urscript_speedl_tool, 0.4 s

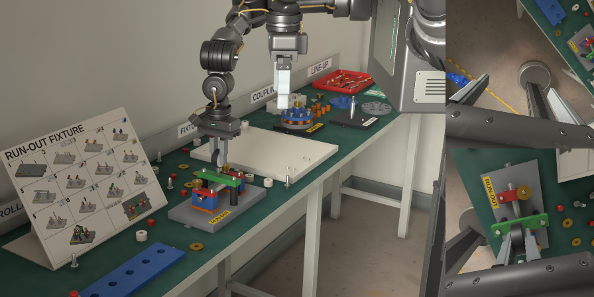R -12 654 1585, 0 100 0, -83 0 56, 18. L 110 339 1150, 0 100 0, 2 0 100, 110. Base. Camera 781, 0 37 93, 100 0 0

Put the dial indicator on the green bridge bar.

speedl(in_tool([0.001, 0.001, 0.025, 0.00, 0.00, 0.00]), a=5) # right
rq_move(228) # right
speedl(in_tool([0.000, 0.000, 0.000, 0.00, 0.00, 0.00]), a=5) # left
rq_move(0) # left
set_base([0.000, 0.000, 0.000])
